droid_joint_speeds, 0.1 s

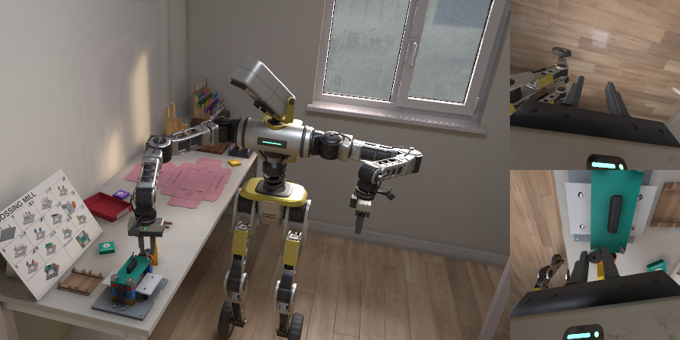R joints 86 37 -95 56 91 -82 4, 575 -313 135, 0 0 -100, 26 -96 0, 24. L joints 74 87 -66 122 94 -97 -55, 330 370 229, 0 -2 -100, 100 0 0, 40. Torso joints 447. Base. Camera 1707 286 1072, -88 -19 -44, -24 97 6

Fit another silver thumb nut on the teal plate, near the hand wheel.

[-0.06, -0.01, 0.00, -0.05, -0.02, 0.05, -0.03, 0.88, 0.00, 0.00, 0.00, 0.00, 0.00, 0.00, 0.00, 0.63, 0.000, 0.000, 0.000, 0.00]
